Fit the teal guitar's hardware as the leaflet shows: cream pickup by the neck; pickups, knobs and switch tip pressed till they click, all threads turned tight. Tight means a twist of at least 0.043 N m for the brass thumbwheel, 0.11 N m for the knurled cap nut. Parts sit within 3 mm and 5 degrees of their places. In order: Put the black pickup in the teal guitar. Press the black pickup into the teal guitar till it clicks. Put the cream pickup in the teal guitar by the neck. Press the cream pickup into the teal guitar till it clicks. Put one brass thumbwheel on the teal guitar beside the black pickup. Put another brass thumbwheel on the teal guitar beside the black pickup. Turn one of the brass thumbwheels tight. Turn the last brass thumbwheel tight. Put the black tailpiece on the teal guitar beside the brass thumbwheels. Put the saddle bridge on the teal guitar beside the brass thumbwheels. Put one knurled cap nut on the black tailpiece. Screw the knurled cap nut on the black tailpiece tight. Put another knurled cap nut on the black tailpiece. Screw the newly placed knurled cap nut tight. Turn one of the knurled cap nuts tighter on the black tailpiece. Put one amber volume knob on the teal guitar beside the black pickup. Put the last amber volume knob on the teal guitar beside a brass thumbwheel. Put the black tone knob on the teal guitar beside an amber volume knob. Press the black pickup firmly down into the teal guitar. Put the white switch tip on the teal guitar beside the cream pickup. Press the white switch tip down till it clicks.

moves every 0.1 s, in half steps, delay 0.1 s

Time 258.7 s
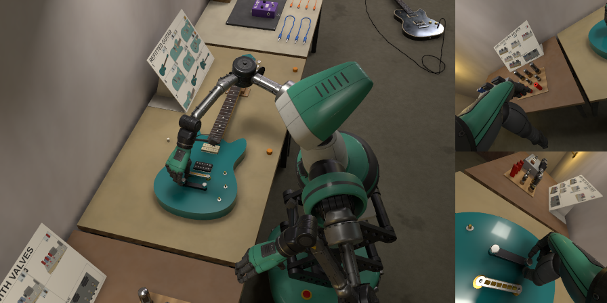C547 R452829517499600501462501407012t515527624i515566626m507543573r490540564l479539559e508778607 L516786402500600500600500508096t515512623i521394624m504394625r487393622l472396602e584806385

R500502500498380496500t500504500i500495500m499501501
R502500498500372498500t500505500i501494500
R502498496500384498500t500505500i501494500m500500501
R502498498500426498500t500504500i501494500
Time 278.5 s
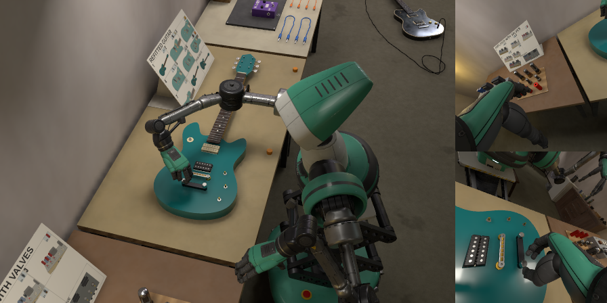C547 R451824517500600500568500427024t515527624i523566626m506566625r490540566l478539559e496784582 L516786402500600500600499508096t515512623i521394624m504394625r487393622l472396602e584806385

R502514500
R500514500
R500514500500502500500
R500514500t500502500i500497500m500497500
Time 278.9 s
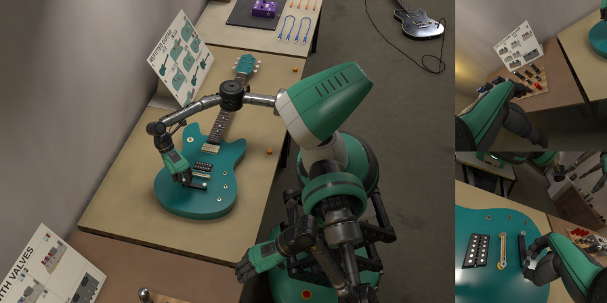C547 R451827517500600500567500426024t515527624i523566626m506566625r490540566l478539559e497785583 L516786402500600500600499508096t515512623i521394624m504394625r487393622l472396602e584806385

Rt500505500i500494500m500495500
R500502502500498500500m500495500
R500498500500496500500t500504500i500494500m500495500
R502498500500494500500t500503500i500495500m500495500
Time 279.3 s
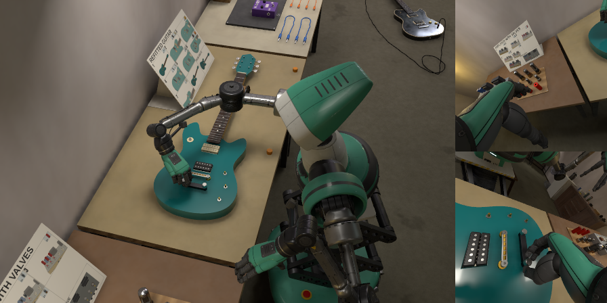C547 R451829517500600500567500426015t515532624i523561626m506561625r490540566l478539559e497786583 L516786402500600500600499508096t515512623i521394624m504394625r487393622l472396602e584806385

R502500500500498500500t500503501m500496500
R500500500500510500500t500505498i500497498m500498498r500500499e505494512
R500500500500548502500t501512496i499495497m500496497r500500497l501500497e513492551
R500500500500588502500t501516494i499493497m500494497
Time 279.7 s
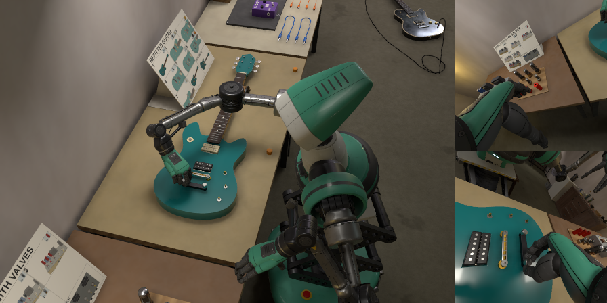C547 R452829517500600500567500426011t515532625i524558626m506558625r490540566l478539559e497786583 L516786402500600500600499508096t515512623i521394624m504394625r487393622l472396602e584806385

R500498502498610502500t501513496i499494498m500496498r500500497e541488604
R500498502498614502500t502513496i498493498m500495498r500500497l501500498
R498496500498610502500t502514495m500493497l501500498
R498496500498606504500t503517494i498490497m499491497r500500497l500500498e537460554
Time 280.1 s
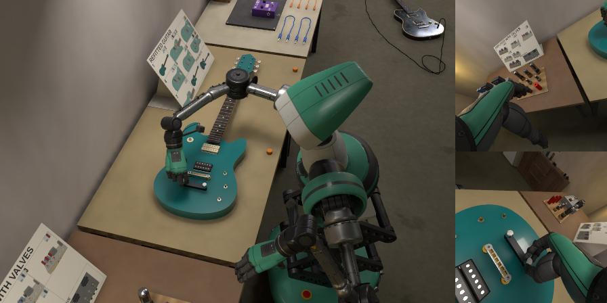C547 R452829518500600501506501400008t515535624i524558625m506558625r490540562l479539556e504783601 L516786402500600500600499508096t515512623i521394624m504394625r487393622l472396602e584806385

R498496500498600504500l500500498
R498496500498596502500m499493497r500501497l500500498
R498496500498594502500l500501498
R498496500500598502500
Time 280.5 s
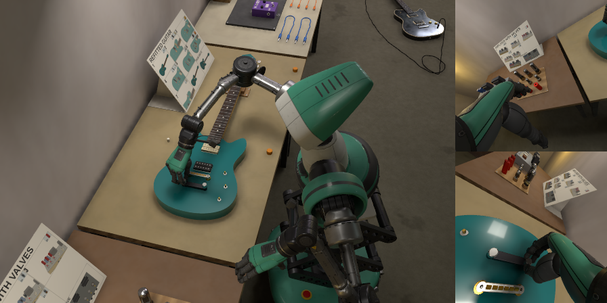C547 R452829517500600500434500425008t515534624i525557625m505557625r491541558l479539553e510773608 L516786402500600500600499508096t515512623i521394624m504394625r487393622l472396602e584806385

R498496500500602502500t502517494r499501498l500501499e481482464
R496494500500608502500
R496494500500614502500e464480427
R496494500500618502500t505516495i497493497r500502499l500501499
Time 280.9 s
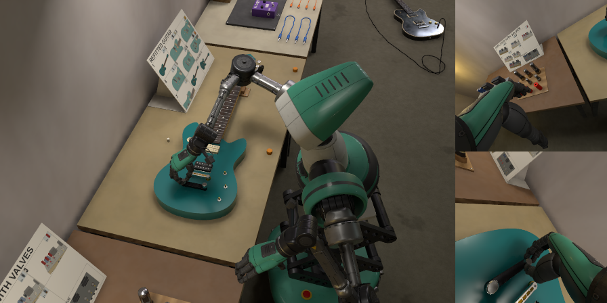C547 R452829517501600500403501476008t513534624i525556625m505557625r490541557l479541552e507771603 L516786402500600500600500508096t515512623i521394624m504394625r487393622l472396602e584806385

R496494500500618502500t508516495m500494497e465478396
R498494500500618502500m500495497e472478391
R500494500502618502500t510516495m500496498
R500496500502618500500t511516495i499494498e484494390
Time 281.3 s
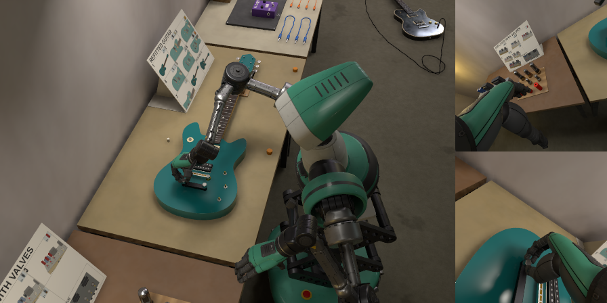C547 R452829518499600499421500561008t510534624i523556625m505556624r490543556l478542551e499767579 L516786402500600500600500508096t515512623i521394624m504394625r487393622l472396602e584806385

R498496498500612498500t511517494e493490397
R500500500500578500500
Rt500507498m500495498r500500501
Rt501508498i499497499m500493498l500500501
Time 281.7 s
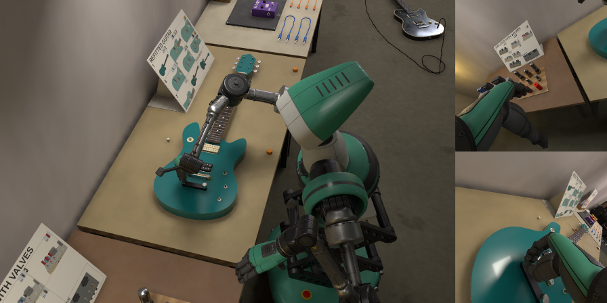C547 R452828517498600500473500596000t516540622i523552624m506557625r490543556l478542551e498765566 L517786402500600501600499508096t515512623i521394624m504394625r487393622l472396602e584806385

Rt501509497m500493497
Rt501510497i499496499m500493497
Rt501509497i499497499m500494497r500499501
R500508500500498496500t501501499i500504500m501500498r500499502l501498502
R500508500500496496500t500491501i501510501m501507500r500498506l501498505
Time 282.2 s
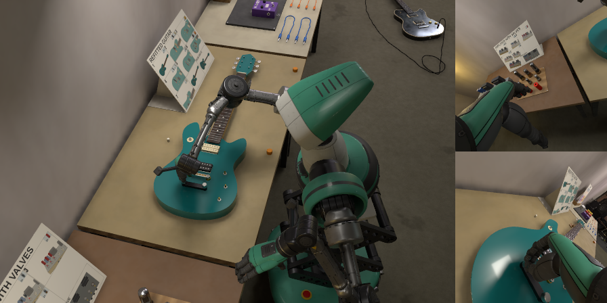C547 R451828517498600500474500596000t515540623i523552624m506557625r490543557l478541552e498765566 L516786402500600500600500508096t515512623i521394624m504394625r487393622l472396602e584806385

R500508502500492496500t500487502i501511501m501509500r500498508l500499504
R500506502500470498500t500486503i501511501m500509501l500500502
R502506500500430496500t500487502m500504500r500499503l500500502
R502500500500398498500t500495500m500501500r500500501e517474578
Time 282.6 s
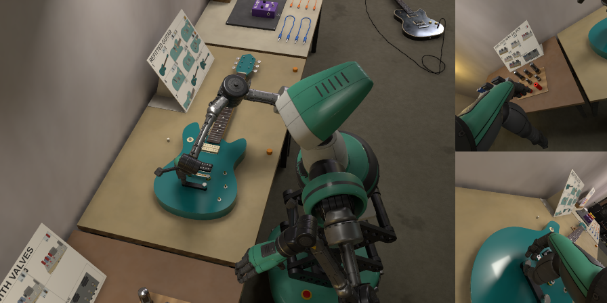C547 R451829517499600500465500594020t515530624i524563625m507565625r490540565l478540556e498765567 L516786402501600500600499508096t515512623i521394624m504394625r487393622l472396602e584806385

R502498500502384498500t499500500
R502500500502382498500t500502500l500500502
R502504500500380498500t500502500e529506603
R500502502500402498500l501500501
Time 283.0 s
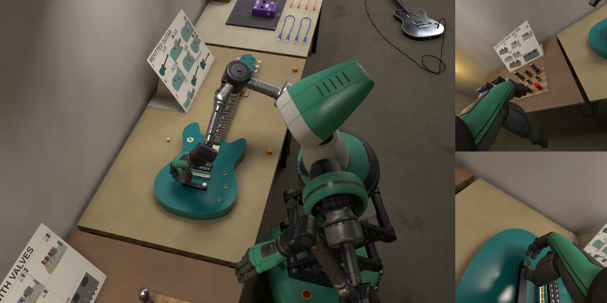C547 R451829517500600501411500545026t515526624i524567625m507567625r490540566l478540558e502762584 L517786402500600500600500508096t515512623i521394624m504394625r487393622l472396602e585806385

R500500502500444500500t500501500
hold
hold
hold
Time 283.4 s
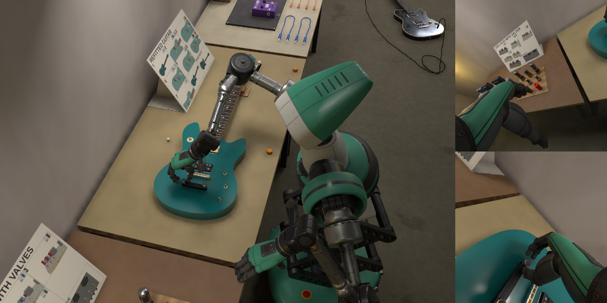C547 R451829517499600500400499501025t515527624i524567625m507567625r490540566l479540559e505763596 L516786402500600500600500508096t515512623i521394624m504394625r487393622l472396602e584806385

hold
hold
R504500500
R506502499t500503500i500498500m500498500
R506502499t500505500i500496500m500496500
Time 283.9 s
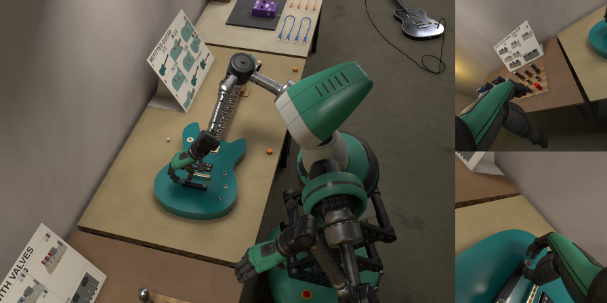C547 R452829517500600500400500502024t515527624i524567625m507566625r490540566l479540559e505763596 L516786402500600500600499508096t515512623i521394624m504394625r487393622l472396602e584806385

Ri500496500m500495500
Rt500504500i500496500m500495500
Rt500504500i500496500m500495500
Rt500504500i500496500m500495500
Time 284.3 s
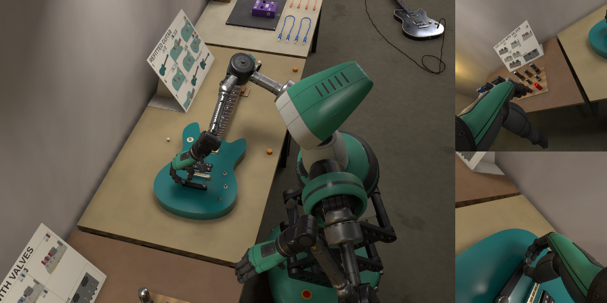C547 R452829517500600500400500502014t515533624i524562625m507561625r490540566l479540559e505763596 L516786402500600500600499508096t515512623i521394624m504394625r487393622l472396602e584806385

Rt500499500i500495500m500501500
Ri500495500m500501499
Rt500507498i499498499m500496498
Rt501516495i498495497m499491497r500500498l500500498
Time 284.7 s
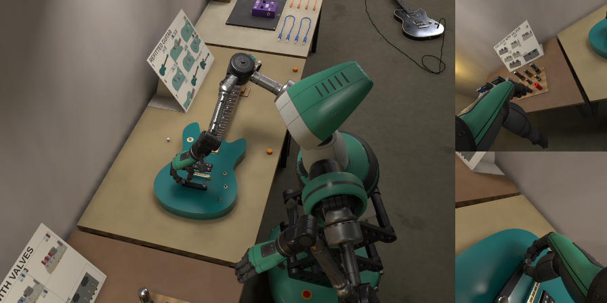C547 R452829517500600500400500502013t515532625i524558626m507561625r490540566l479540559e505763596 L516786402501600500600499508096t515512623i521394624m504394625r487393622l472396602e584806385

R502500500500504500500t502519494i498493497m499490497r500500497
R500498500500524500500t502520493i498491497m499490496r500500497l500500497
R500498500498546500500r500500497e487490461
R500498500498558500500r500500497l501501498
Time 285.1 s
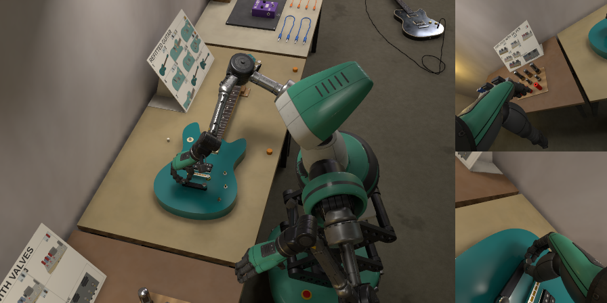C547 R452829517500600500401500512008t515535624i524558625m506558625r490540563l479540556e504763592 L516786402500600500600500508096t515512623i521394624m504394625r487393622l472396602e584806385

R500498500500562500500r500500497l501501498
R502498500500562500500t505520493m500489495r500500497l500501498
R502498500500562502500t506521492i498491496l500500498e487496443
R502498500500562502500t506518494i498492497r500501497l500500498
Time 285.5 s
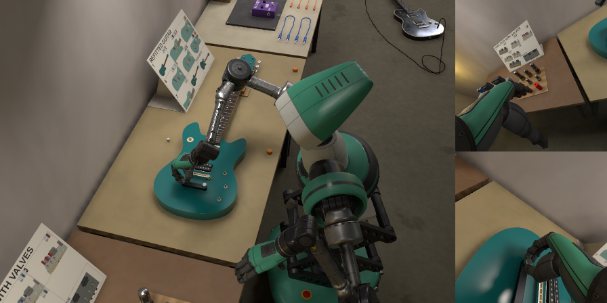C547 R452829517500600499412500547008t512535624i524557625m506559625r490540560l479541554e501762584 L516786402501600500600499508096t515512623i521394624m504394625r487393622l472396602e584806385

R502498500502562500500t507519493l500501498
R502498500500562500500t508522492i498491497m499487494
R504498500500562500500t509525490i498489495m499486493r499501499l500501499
R502498500500562500500t510525489i497487495e494512455
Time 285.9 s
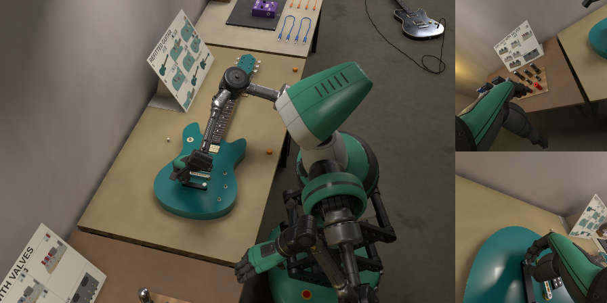C547 R452830517500600500440500580007t511536624i524558625m507558625r491541557l478542552e499764574 L516786402501600500600499508096t515512623i521394624m504394625r487393622l472396602e584806385

R502498500500558500500r499502499
R500498498500538502500t511524490i497485494
hold
Rt512522491i496482493m499495498
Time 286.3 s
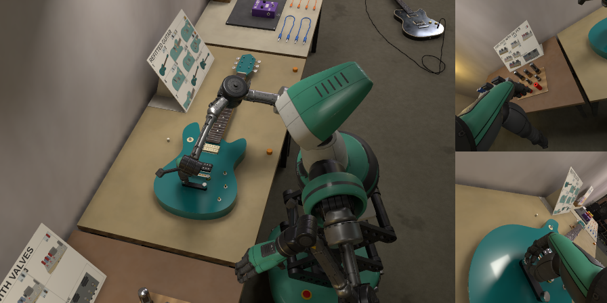C547 R453829517500600501474499597002t511539623i525560626m507551622r490543556l478542551e498766566 L516786402500600500600500508096t515512623i521394624m504394625r487393622l472396602e584806385

Rm499494498
hold
Rt506511497i499490497m500497499
R496502500498496500500t500499500i501500500m500500499
R496502500500492500500t500499500i501501500m500501500
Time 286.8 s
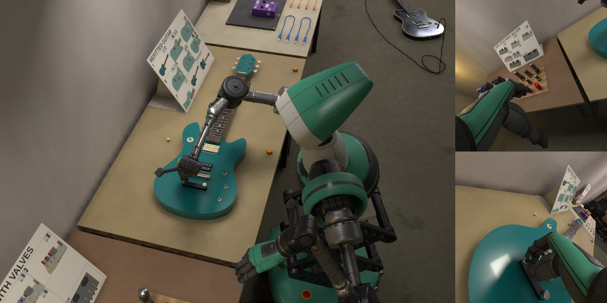C547 R453829517500600500474500597000t511540623i524561626m506550622r490543556l478542551e498766566 L516786402500600500600500508096t515512623i521394624m504394625r487393622l472396602e584806385

R496504500500490500500t500498500i500501500m500502500
R496502500500466500500t501498500i500501499m501503500
R496502500500426498500t501497500i500502499m501504500e509480553
R494502501500394498500t502491501i499506499m501514503r500499504l501498502
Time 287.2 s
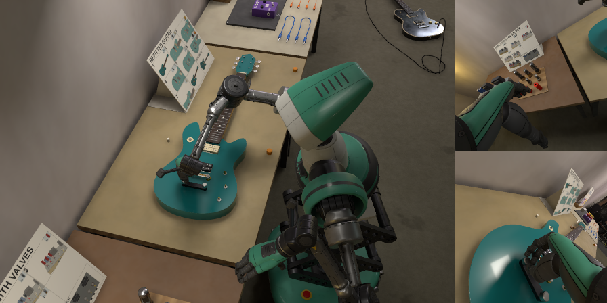C547 R453829517500600500465500594005t510537623i525563626m506551621r490543556l478542551e498766567 L516786402500600500600500508096t515512623i521394624m504394625r487393622l472396602e584806385

R494500499500380500500t503491501i499506499m501518505l500499503e523476596
R494500499500378500500t503494501i499502500m500522507r501497504l501498505
R494502497500376500500i500499500m500521506r500499505l500499504e533500607
R498500500500402500500t501499500i500498500m500506502r500499505
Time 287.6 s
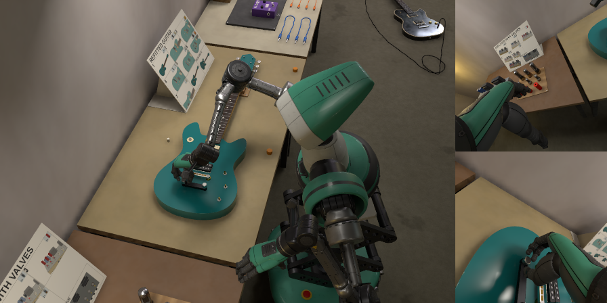C547 R453830517500600500406500535026t514528624i524568625m506569625r490540561l479540555e503762590 L516786402500600500600500508096t515512623i521394624m504394625r487393622l472396602e584806385

R502496502500446500500t501499500m500496500r500501503l500500502
Rm500493499r500500502
Rr500500502l500500502
hold
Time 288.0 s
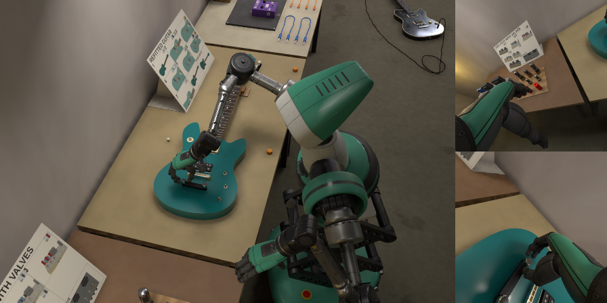C547 R453829517500600500400500502026t515527624i524567625m506568626r490541565l478540558e505763595 L516786402500600500600500508096t515512623i521394624m504394625r487393622l472396602e585806385

R500500500
Rl501499501
hold
hold
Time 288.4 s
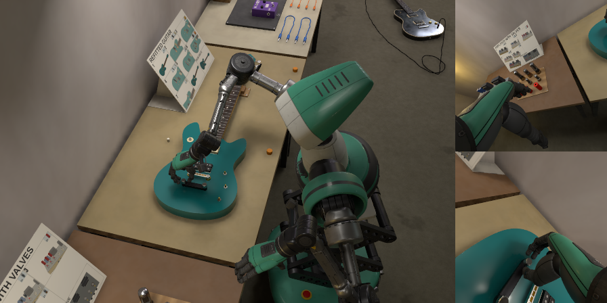C547 R453829517500600500400500502025t515527624i524567625m506567625r490540566l479539560e505763596 L516786402500600500600500508096t515512623i521394624m504394625r487393622l472396602e585806385

hold
R500500502t500502500i500498500m500498500
Rt500504500i500496500m500496500
Ri500496500m500496500
Rt500504500i500496500m500496500
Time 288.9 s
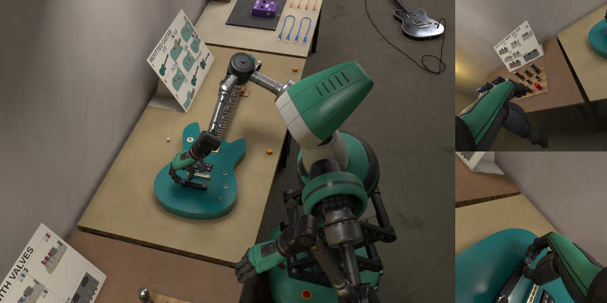C547 R452829517500600500400500502018t515530624i524563625m506563625r490540566l479539560e506763596 L516786402500600500600499508096t515512623i521394624m504394625r487393622l472396602e585806385

Rt500503500i500496500m500496500
Rt500503500i500496500m500496500
Rt500503500i500496500m500495500
Rt500501500i499495500m500501500
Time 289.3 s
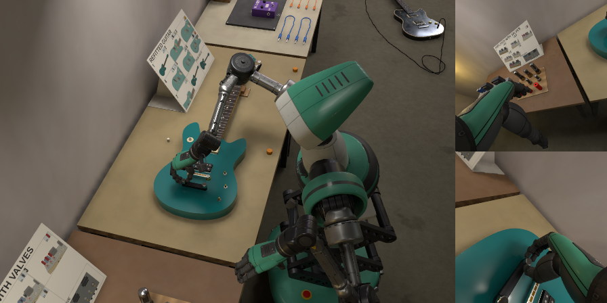C547 R452829517500600500400500502012t515533624i524559625m506560626r490540566l479539560e506763596 L516786402500600500600499508096t515512623i521394624m504394625r487393622l472396602e585806385

Rt501510497i499496498m500495497r500500499l500501499
Rt502521492i498491496m499490495r500500497l500500497
R500500500500502500500t502522491i498490496m499489495l501500497
R500498500500522502500t502519493i498491497m500491496r500500497l501500497
R500498500500546502500t502519493i498490497m500491496r500500497l501501497
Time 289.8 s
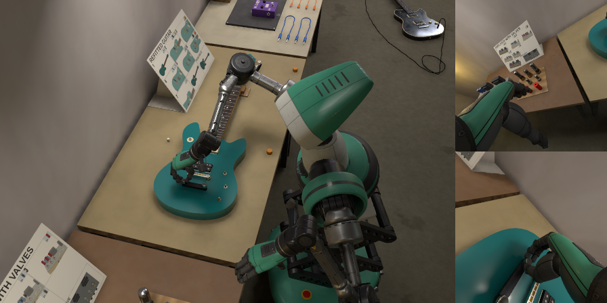C547 R452830517500600500400500503008t515535623i524558625m505558624r490540564l479539557e505763595 L516786402500600500600499508096t515512623i521394624m504394625r487393622l472396602e585806385

R500498498500560502500r500500497
R500498500500562500500r500500497l500500498e485490444
R500498500500562500500i497492497r500500497l500500498
R500498500500562500500t506520492i497491496m500489495l500500498
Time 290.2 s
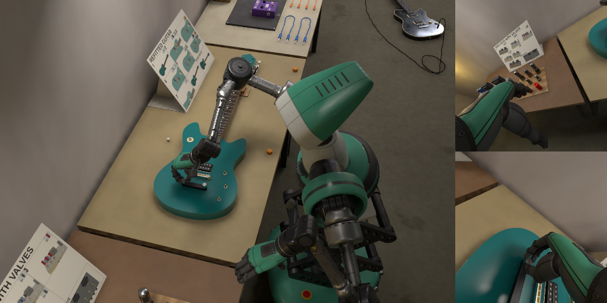C547 R452830517500600500409500542007t512536623i525557625m506559625r490540560l479540554e502762584 L516786402501600500600499508096t515512623i521394624m504394625r487393622l472396602e584806385

R502496500500562500500t508522492i497490496m500489495r500501498l500501498
R502498500500562500500t509523491m500488494r500501498e489504447
R502498502500562500500t510525489i497488495m499486493l500501499
R504498502500562502500t511527488i497487494m499484492r499501499l500501499
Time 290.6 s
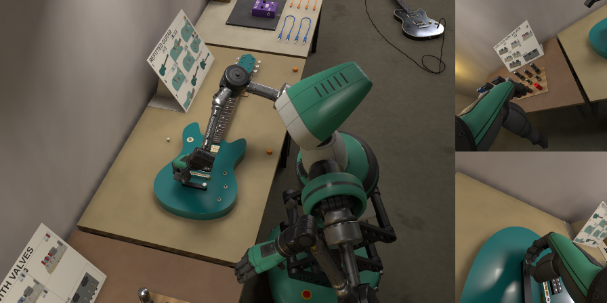C547 R452830517500600500435500576007t510536623i524557625m507559625r490541557l479541552e499763574 L516786402501600500600499508096t515512623i521394624m504394625r487393622l472396602e584806385

R502498500500562502500m498486493
R502500500500558500500i497486494r500501499
R502500500500538500500
R502504500t513520491m501491495r500502499
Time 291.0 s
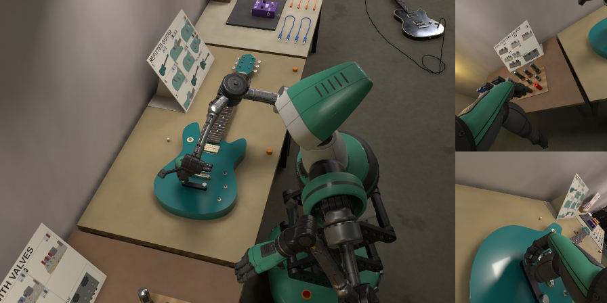C547 R452829517500600500467500595001t510540622i524557625m505555624r490542557l478542551e498766567 L516786402500600500600499508096t515512623i521394624m504394625r487393622l472396602e584806385

Rt506518492i497487495m501493497
hold
Rt505515494i497489496m500494498r500500501
Rt502508497i498494498m500497499r500499500
R498506500500496498500t500500499i499500500m500500499r500500499
R498508500500494498500t500499500i500501500m500501500r500500499e502496502
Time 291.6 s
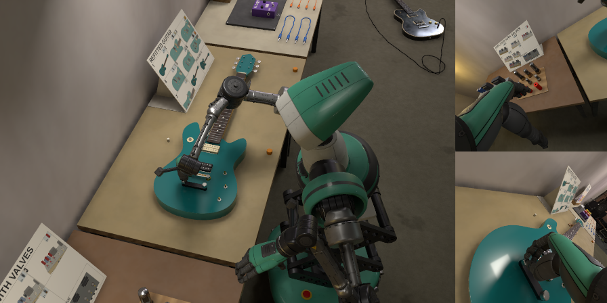C547 R453828517499600500474500597000t512543621i525557625m506552623r490543556l478542551e498767566 L516786402500600500600500508096t515512623i521394624m504394625r487393622l472396602e584806385

R498508500500490500500t500498500i500502500m500502500e504490504
R498506500500466500500t500497500m500503500
R498506502500426498500t500496501i500503500m500504501
R496506502500394498500t501488502i500507500m501512502r500499502l500499503
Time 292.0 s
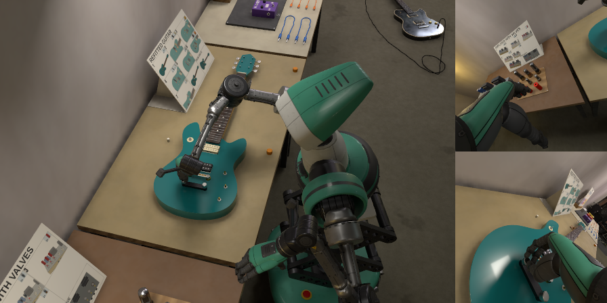C547 R453829517500600500465499594000t512542621i525560625m505553622r490543556l478541551e498765567 L516786402500600500600500508096t515512623i521394624m504394625r487393622l472396602e584806385

R496506502500380498500t502485504i499508500m501516504r500498506e521482598
R496504500500378498500t503484503i499507500m502518504r500499505l501498506
R494502499500376498500t502494501i499501500m502520506r500499503l500500504
R500502500500402500500t501500500m500503501r500498503l500500503e528510587
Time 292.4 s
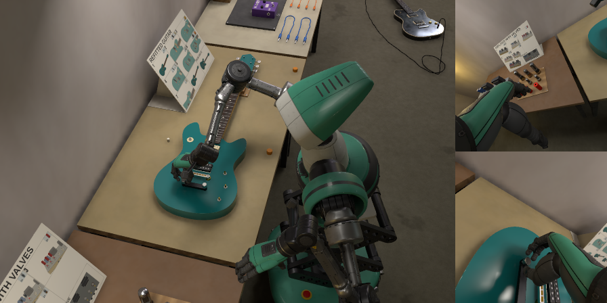C547 R453829517500600500411500545025t514527624i524568625m506566624r490541560l478540554e502762585 L516786402500600500600500508096t515512623i521394624m504394625r487393622l472396602e584806385

R502498500500446502500t500502500m499496500r500498503l500500502
Ri500499500r500499503
Rm500497500
Rr500501501l500500501
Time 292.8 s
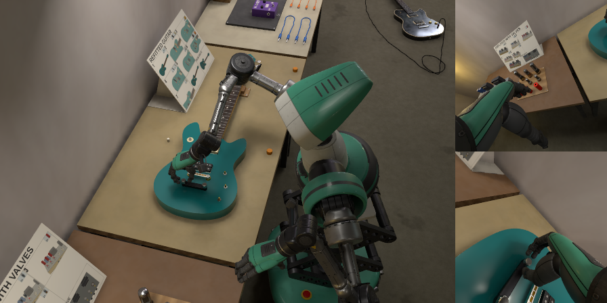C547 R452829517500600500400500502026t515527624i524567625m506568625r490539564l478540558e505763595 L516786402500600500600500508096t515512623i521394624m504394625r487393622l472396602e584806385

Rr500501501
hold
Rl501499501
Rr500500501
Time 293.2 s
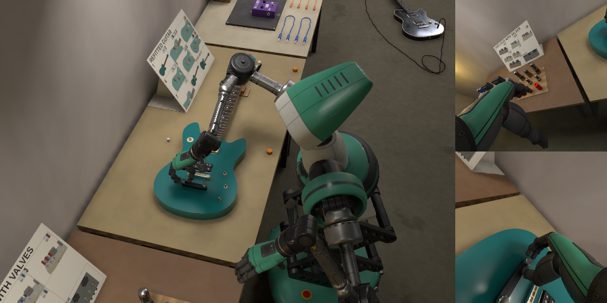C547 R452829517500600500400500502025t515527624i524567625m506567625r490540566l479539560e505763596 L516786402500600500600499508096t515512623i521394624m504394625r487393622l472396602e584806385

hold
R500502502
R500504502t500502500i500498500m500497500
R500504502t500504500i500496500m500495500
Rt500504500m500495500
Rt500504500i500496500m500494500
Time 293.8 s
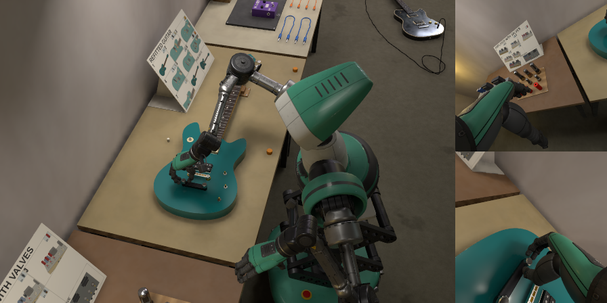C547 R452830517500600500400500502021t515529624i524565625m506564626r490540566l479539560e505763596 L516786402500600500600499508096t515512623i521394624m504394625r487393622l472396602e584806385

Rt500504500i500496500m500494500
Rt500504500i500496500m500494500
Rt499504500i500496500m500499499
Rt499499500i500495500m500500499
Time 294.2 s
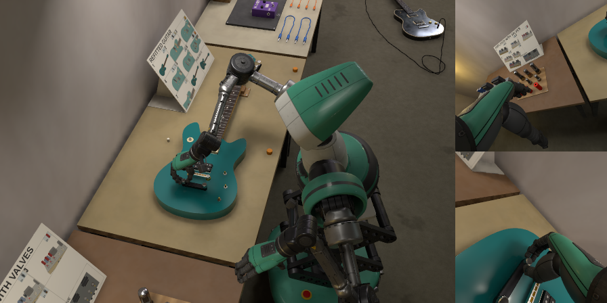C547 R452830517500600500400500502012t516533625i524559625m506559627r490540566l479539560e505763596 L516786402500600500600499508096t515512623i521394624m504394625r487393622l472396602e584806385

Rt500506498i499498499m500495498
Rt502517494i498494497m499489496r500500498l500500498
R502500500500502500500t502523491i497491496m499486494r500500497l501500497
R502498500500522500500t502522492
